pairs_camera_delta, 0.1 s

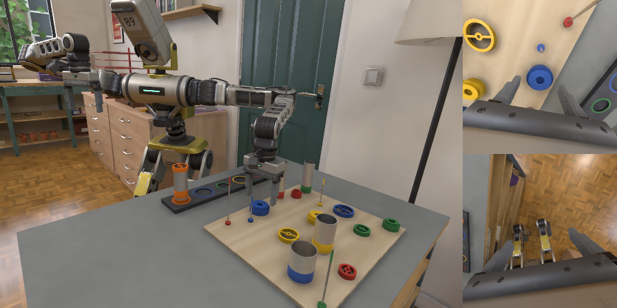R -513 -164 920, -4 95 32, -95 -13 27, 110. L 87 126 778, -4 95 32, -77 -24 60, 75. Base. Camera 427, 4 -95 -32

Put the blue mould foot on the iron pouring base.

R: position x=+0 y=+0 z=+0 | L: position x=+0 y=+2 z=+1 | base forward=+0 left=+0 turn_left=+0.0
